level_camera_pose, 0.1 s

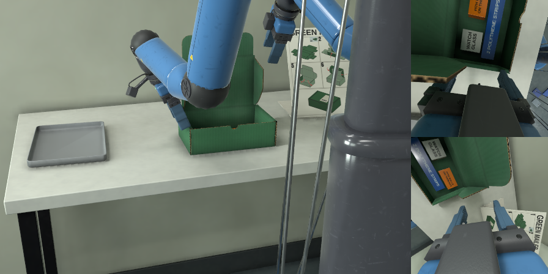R 184 292 1411, -19 88 44, -9 -46 89, 62. L -71 454 1303, 37 92 10, 25 0 -97, 93. Base. Camera 537, 0 36 93, 100 0 0
R546573603481588544491454589062 L482613576537592510525500403093 B500500500

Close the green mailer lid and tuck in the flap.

R542571612489591541478458588070 L482616576536593509525500403094
